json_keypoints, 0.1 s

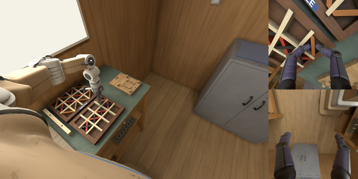R 263 -375 343, 0 0 -100, 0 100 0, 126, tips 0 -74 146, 0 74 147. L 373 484 28, -4 -4 -100, 73 68 -5, 12, tips 0 14 145, 0 -15 146. Base. Head 31 49. Camera 82 41 691, 56 34 -75, 52 -85 0
{"right": {"points": [263.6, -374.6, 463.4, 263.5, -447.6, 343.4, 263.5, -301.5, 343.5], "thumb": [0.0, -74.4, 146.1], "index": [0.0, 73.6, 146.7]}, "left": {"points": [377.8, 488.9, 147.4, 385.1, 495.3, 26.7, 361.5, 473.3, 28.4], "thumb": [0.0, 13.5, 145.0], "index": [0.0, -15.3, 146.4]}, "base": [0.0, 0.0, 0.000], "head": [0.549, 0.851]}

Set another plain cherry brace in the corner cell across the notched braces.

{"right": {"points": [263.8, -374.8, 463.3, 263.7, -447.6, 343.2, 263.7, -301.5, 343.4]}, "left": {"points": [377.5, 488.4, 148.7, 384.9, 495.0, 28.0, 361.1, 472.7, 29.7], "thumb": [0.0, 13.6, 145.0], "index": [0.0, -15.7, 146.5]}, "base": [0.2, 0.0, 0.000]}
